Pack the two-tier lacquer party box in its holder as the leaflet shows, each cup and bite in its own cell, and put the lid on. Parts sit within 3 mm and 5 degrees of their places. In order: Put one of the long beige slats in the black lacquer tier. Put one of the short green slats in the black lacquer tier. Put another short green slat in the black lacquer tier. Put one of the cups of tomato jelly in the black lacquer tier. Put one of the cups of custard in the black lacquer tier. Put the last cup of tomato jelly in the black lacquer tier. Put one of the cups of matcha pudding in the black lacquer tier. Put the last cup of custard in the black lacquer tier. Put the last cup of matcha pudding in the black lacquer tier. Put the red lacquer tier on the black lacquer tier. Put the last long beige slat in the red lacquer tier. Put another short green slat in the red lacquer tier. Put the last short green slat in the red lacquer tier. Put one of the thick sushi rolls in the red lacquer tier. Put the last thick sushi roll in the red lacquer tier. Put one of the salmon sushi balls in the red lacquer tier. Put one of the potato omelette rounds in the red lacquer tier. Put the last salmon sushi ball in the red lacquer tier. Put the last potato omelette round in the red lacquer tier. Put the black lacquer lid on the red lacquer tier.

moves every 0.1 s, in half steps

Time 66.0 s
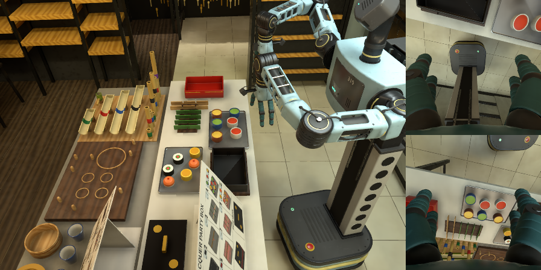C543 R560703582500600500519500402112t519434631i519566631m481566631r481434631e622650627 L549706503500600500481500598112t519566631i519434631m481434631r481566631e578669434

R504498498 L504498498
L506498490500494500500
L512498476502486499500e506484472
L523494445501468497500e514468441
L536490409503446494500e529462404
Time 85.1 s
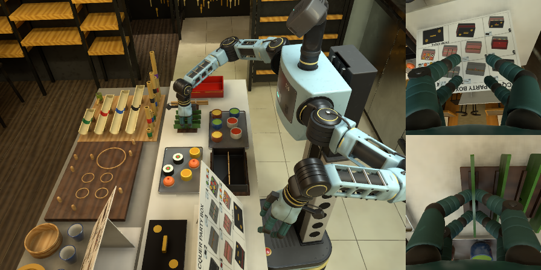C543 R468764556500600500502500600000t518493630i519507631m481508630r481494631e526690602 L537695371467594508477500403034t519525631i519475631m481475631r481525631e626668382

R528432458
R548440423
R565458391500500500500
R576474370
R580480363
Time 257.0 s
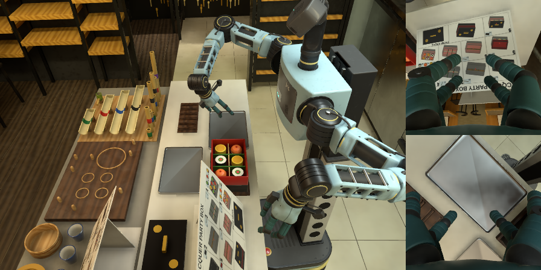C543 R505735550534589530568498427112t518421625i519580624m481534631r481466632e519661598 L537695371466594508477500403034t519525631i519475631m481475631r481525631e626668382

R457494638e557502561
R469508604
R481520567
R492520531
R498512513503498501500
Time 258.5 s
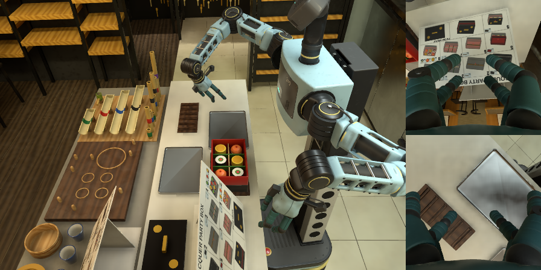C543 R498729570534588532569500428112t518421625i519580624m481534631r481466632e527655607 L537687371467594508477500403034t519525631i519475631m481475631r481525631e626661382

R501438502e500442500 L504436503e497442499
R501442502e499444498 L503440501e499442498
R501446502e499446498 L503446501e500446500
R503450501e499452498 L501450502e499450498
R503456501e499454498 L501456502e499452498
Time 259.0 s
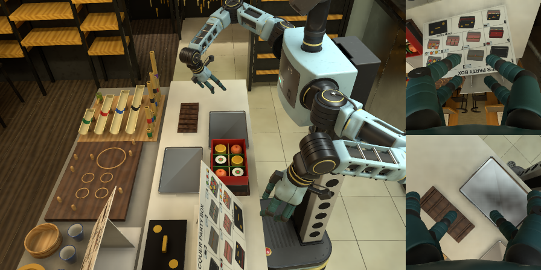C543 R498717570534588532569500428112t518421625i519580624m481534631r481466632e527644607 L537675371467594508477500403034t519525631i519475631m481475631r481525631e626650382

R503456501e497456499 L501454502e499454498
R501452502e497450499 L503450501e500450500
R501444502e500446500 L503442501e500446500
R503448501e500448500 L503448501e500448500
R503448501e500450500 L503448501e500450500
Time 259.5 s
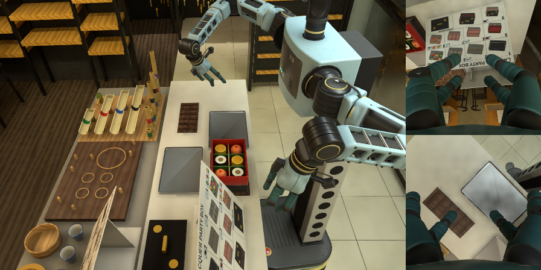C543 R498707570534588532569500428112t518421625i519580624m481534631r481466632e527633607 L537664371467594508477500403034t519525631i519475631m481475631r481525631e626639382

R503450501e499450498 L503450501e499450498
R501452502e499452498 L503452501e499450498
R503454501e499454498 L501454502e499452498
R503456501e499456498 L502456504e499454498
R503456501e499456498 L504456503e499456498
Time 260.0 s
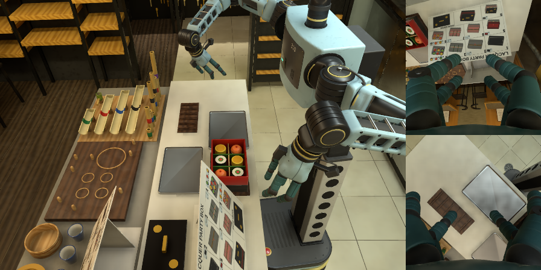C543 R498697570534588532569500428112t518421625i519580624m481534631r481466632e527624607 L537655371467594508477500403034t519525631i519475631m481475631r481525631e625629382

R501456502e499456498 L504456503e501456497
R501458502e497456499 L503456501e500456500
R503464501e496456497 L503462501e503452501
R503474501e496466497 L503474501e503464501
hold
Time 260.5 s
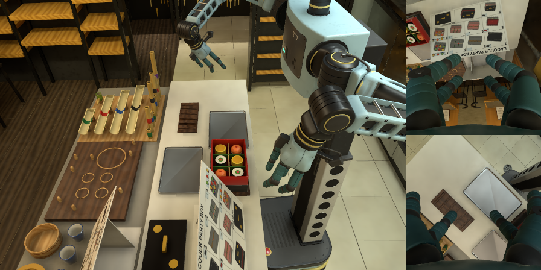C543 R498689570534588532569500428112t518421625i519580624m481534631r481466632e527615606 L537647371467594508477500403034t519525631i519475631m481475631r481525631e626620382

hold
L501496502
hold
hold
hold
hold
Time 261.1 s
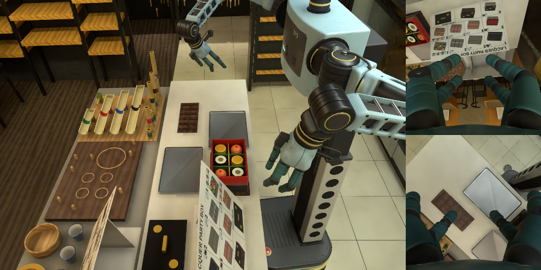C543 R498689570534588532569500428112t518421625i519580624m481534631r481466632e527614606 L537646371467594508477500403034t519525631i519475631m481475631r481525631e626620382

B500504495
B499512486
B499522474
B498532462
B498541451
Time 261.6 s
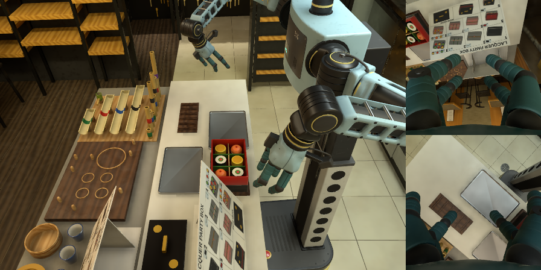C543 R504689570536589529564499423112t518421625i519580624m481534631r481466632e535614603 L530646369467594510470500404034t519525631i519475631m481475631r481525631e619620373

B498549443
B499555436
B499560430
B499562426
B499563425
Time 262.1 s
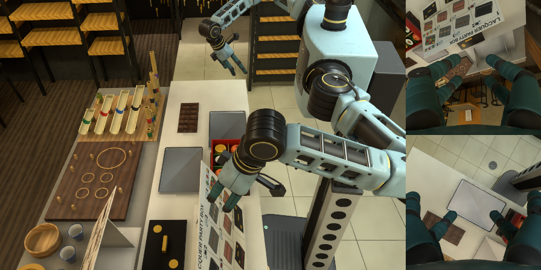C543 R525689560542588520545500410112t518421625i519580624m481534631r481466632e564614586 L504646358470594517449500414034t519525631i519475631m481475631r481525631e592620342

B499562427
B499559430
B499554436
B498548443
B498541452
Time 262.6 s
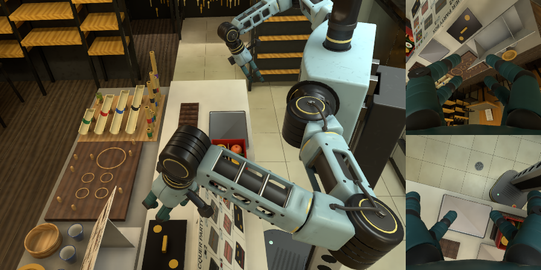C543 R544689545546588510522500402112t518421625i519580624m481534631r481466632e588614562 L475646354476594524430500428034t519525631i519475631m481475631r481525631e557620319

L505496506 B498532462
B499522474
B499511486
hold
hold
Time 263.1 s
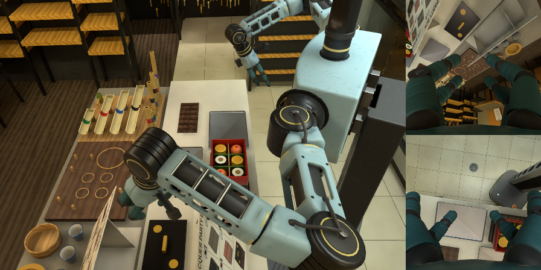C543 R550689540546588506514500401112t518421625i519580624m481534631r481466632e595614553 L465646355478594526424500435034t519525631i519475631m481475631r481525631e544620313

hold
hold
hold
hold
hold
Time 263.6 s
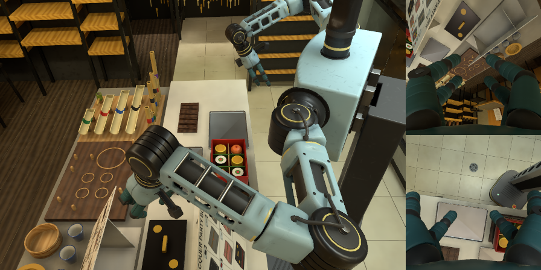C543 R550689540546588506514500401112t518421625i519580624m481534631r481466632e595614553 L465646356478594526424500435034t519525631i519475631m481475631r481525631e544620313

hold
hold
L504512507500502500500
L499530512497506499500
L496564522495512496500
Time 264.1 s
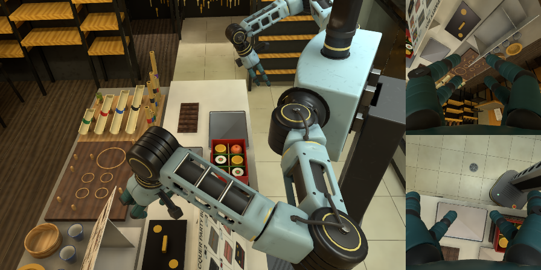C543 R550689540546588506514500401112t518421625i519580624m481534631r481466632e595614553 L465648357478594526424500435034t519525631i519475631m481475631r481525631e544619313

L492594536493518495500
L491620548492522493500e461498503
L490636555490526494500e448498505
L489644557488526495500e436502507
L489646557488528495500
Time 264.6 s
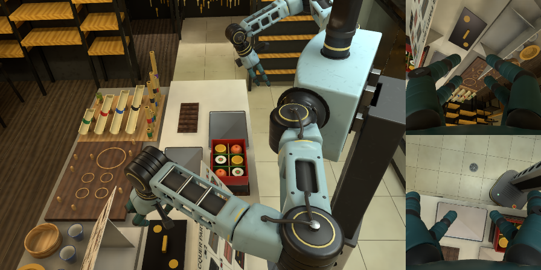C543 R550689540546588506514500401112t518421625i519580624m481534631r481466632e595614553 L463672366487596523415501448034t519525631i519475631m481475631r481525631e536619314

L489646557489528497500
L491648557489528497500
L491648557487526498500
L490648559487526498500
L490648559487528498500
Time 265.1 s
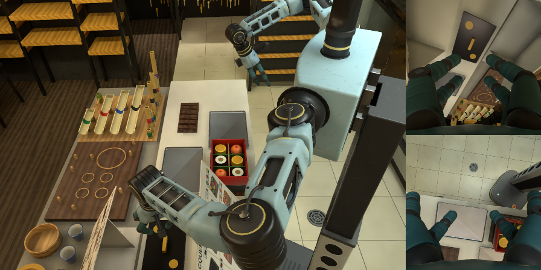C543 R550689540546588506514500401112t518421625i519580624m481534631r481466632e595614553 L460703377495598517406501465034t519525631i519475631m481475631r481525631e515621320

L490648559487528498500
L490648559487528498500
L490648559487528500500
L489648560487528500500
L490648559488526502500e428578612
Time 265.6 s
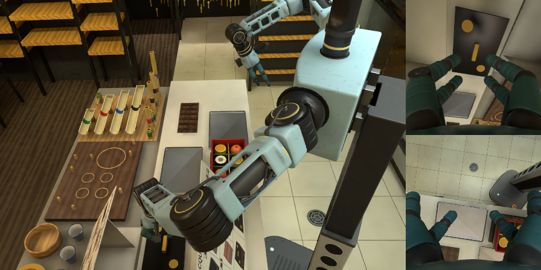C543 R550689540546588506514500401112t518421625i519580624m481534631r481466632e595614553 L457734389500600508401501485034t519525631i519475631m481475631r481525631e495633336

L490640555488526502500e441578616
L492628549488524504500
L493598535490518503500
L497568520495512503500
L499538507
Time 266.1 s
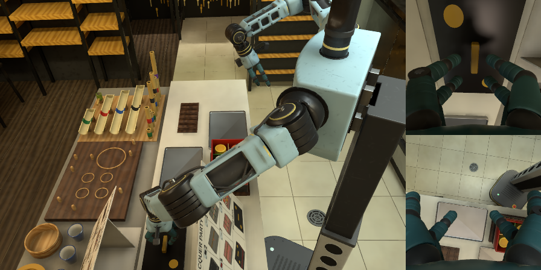C543 R550689541546588506514500401112t518421625i519580624m481534631r481466632e595614553 L455759399501600501400501500034t519525631i519475631m481475631r481525631e486647356

L501516502499502503500
L502504499
L502500499
hold
hold
hold
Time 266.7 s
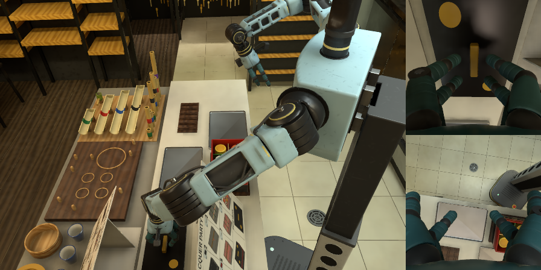C543 R550689540546588506514500401112t518421625i519580624m481534631r481466632e595614553 L455761399500600500400500501034t519525631i519475631m481475631r481525631e486649358

hold
L501498497
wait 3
L501506497t500495500i500505500m500505500r500495500
L501512497
L501524497t500495500i500505500m500505500r500495500
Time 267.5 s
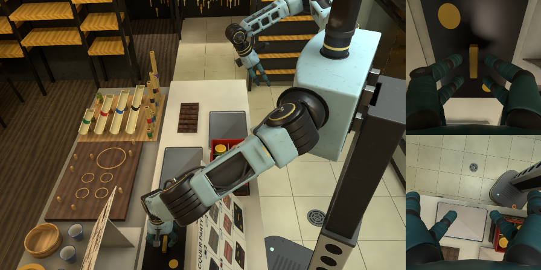C543 R550689540546588506514500401112t518421625i519580624m481534631r481466632e595614553 L455762398500600500400500501027t519521631i519478631m481478631r481522631e487649358

L502530499t500495500i500505500m500505500r500495500
L502530499t500495500i500505500m500505500r500495500
L502524499t500495500i500505500m500505500r500495500
Lt500495500i500505500m500505500r500495500
L502506499t500495500i500505500m500505500r500495500
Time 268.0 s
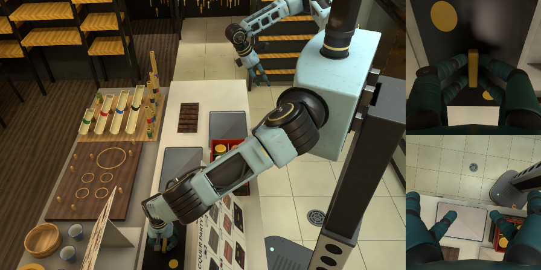C543 R550689540546588506514500401112t518421625i519580624m481534631r481466632e595614553 L455767398500600500400500501013t519514631i519485631m481485631r481515631e487653362

Lt500499500i500505500m500505500r500495500
Lt500499499i500502499m500502499r500498499
Lt500486493i500520490m500520490r500481490
L502498499t500474486i500535477m500535477r500465477
L502486499t500468479i500543464m500543464r500457464
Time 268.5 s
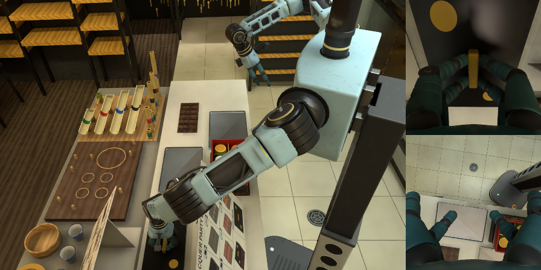C543 R550689541546588506514500401112t518421625i519580624m481534631r481466632e595614553 L455768398500600500400500501008t519512630i519488631m481488631r481512630e487653362

L501472506i500543465m500543465r500458465
L500452530t500470481r500458466
L496438561
L495428595
L493428621
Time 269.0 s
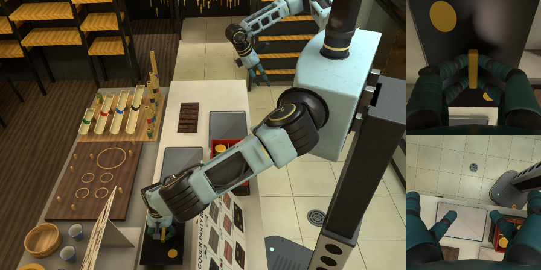C543 R550689540546588506514500401112t518421625i519580624m481534631r481466632e595614553 L454759406500600500400500501007t519511630i519488631m481488630r481511630e485649362

L494430636
L495434642
L498438643
L500442642
L504448645e496494617
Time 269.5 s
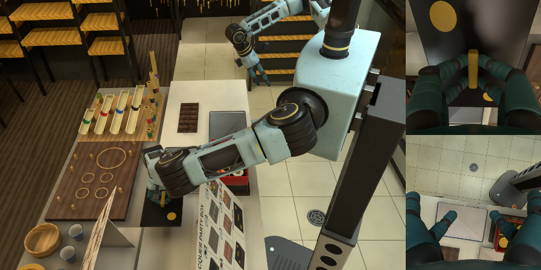C543 R550689541546588506514500401112t518421625i519580624m481534631r481466632e595614553 L453746435500600500400500501007t519511630i519488631m481488630r481511630e481648378

L511452646e507498621
L527456646e516498620
L548460640e524500611
L577466625501502502500e525498595
L599472608
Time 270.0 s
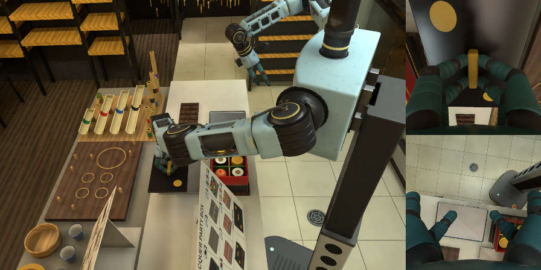C543 R550689541546588506514500401112t518421625i519580624m481534631r481466632e595614553 L459737465500600500400500501007t519511630i519488631m481488630r481511630e484647401

L620478586
L635482567
L645488548
L651492534
L653496521
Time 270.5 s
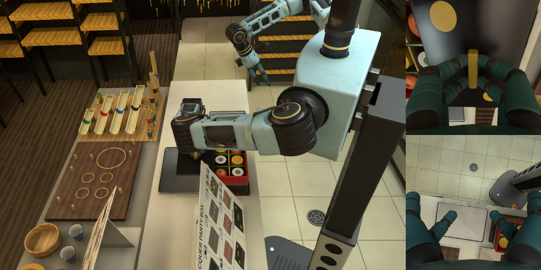C543 R550689541546588506514500401112t518421625i519580624m481534631r481466632e595614553 L486734480499600500400499502007t519511630i519488631m481488630r481511630e488647410

L651500513
L643504506
L628508503
L590518500
L552524500
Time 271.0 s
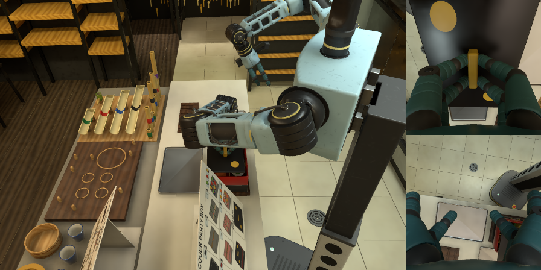C543 R550689541546588506514500401112t518421625i519580624m481534631r481466632e595614553 L514736483499600500400499502007t519511630i519488631m481488630r481511630e492649416

L520520499
hold
hold
hold
hold
hold
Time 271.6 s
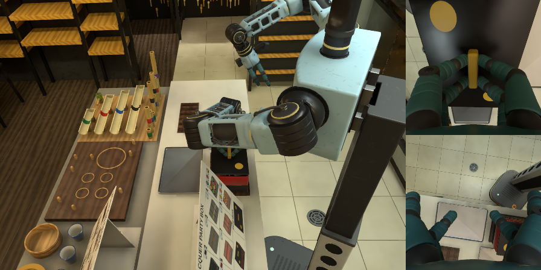C543 R550689541546588506514500401112t518421625i519580624m481534631r481466632e595614553 L516738483500600500400500502007t519511630i519488631m481488630r481511630e494651417

hold
L500498496t500471482i500543464
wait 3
L500500496501500497500
L498504496
L498510496500502496500
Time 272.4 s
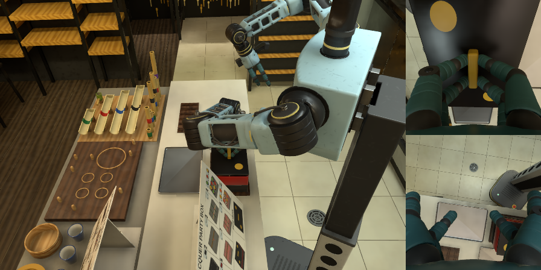C543 R550689541546588506514500401112t518421625i519580624m481534631r481466632e595614553 L516739483501600500400501502007t519511630i519488631m481488630r481511630e494651416

L498512496
L501512497
L501510497
hold
L501502497
hold
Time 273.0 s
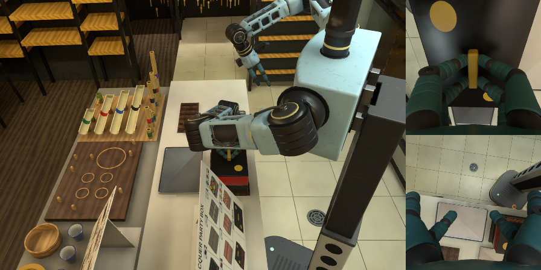C543 R550689541546588506514500401112t518421625i519580624m481534631r481466632e595614553 L516741482502600500400502503007t519511630i519488631m481488630r481511630e495653416

hold
Lt500478488i500536475m500535476r500466477
L501500497t500492497i500514494m500514494r500487494
Lt500501500i500499500m500499500r500501500
Lt500503500i500497500m500497500r500503500
L501500497t500504500i500495500m500495500r500504500
L501498497t500510500i500491500m500491500r500510500
L501484497t500509501
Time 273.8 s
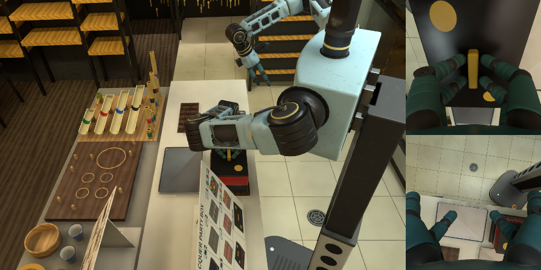C543 R550689541546588506514500401112t518421625i519580624m481534631r481466632e595614553 L516741483502600500400502503023t519520630i519480631m481480631r481519631e495653416

L501466497t500506501i500495500
L501432497r500502500
L500402496e468450490
L501378497e464436492
L500372496
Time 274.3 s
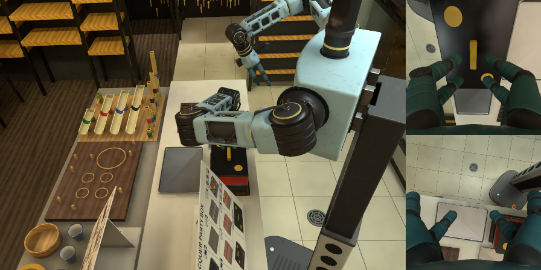C543 R550689541546588506514500401112t518421625i519580624m481534631r481466632e595614553 L516724483502600501400502503030t519523631i519477631m481477631r481523631e490645415

L503392496
L501422497
L503456496
L501480497
hold
